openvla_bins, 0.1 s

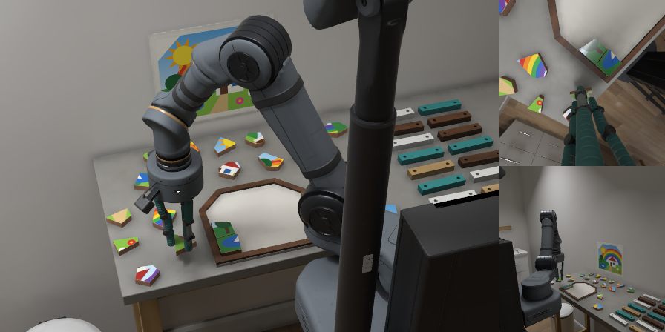R -132 141 1556, 2 76 65, 99 -10 9, 27. Base. Camera 1947, -2 -76 -64

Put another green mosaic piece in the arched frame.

141 125 129 127 109 112 0 128 128 128
